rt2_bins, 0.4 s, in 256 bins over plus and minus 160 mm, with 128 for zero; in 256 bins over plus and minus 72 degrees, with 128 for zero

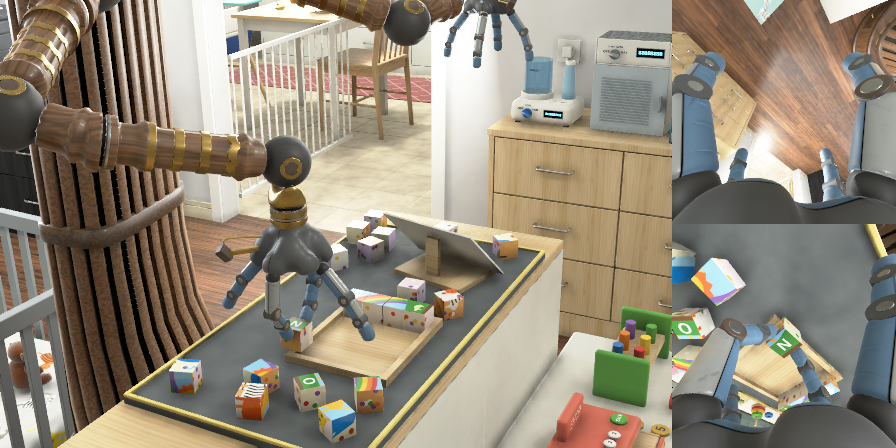R 554 -423 74, 0 0 -100, 11 99 0, 36, tips 0 -28 179, 136 0 166, 0 28 180, -135 0 166. L 574 755 290, 0 0 -100, 0 -100 0, 195, tips 0 110 179, 110 0 179, 0 -110 179, -110 0 179. Base. Camera 1180 -1656 801, -38 85 -37, 92 39 -4

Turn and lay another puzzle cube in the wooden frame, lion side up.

0 146 139 155 128 128 106 227 128 128 128 124 128 130 128 128 128 129 128 128 128 128 128 128 128 128 0 128 128 128 128 128 128 128 128 128 128 128 128 128 128 128
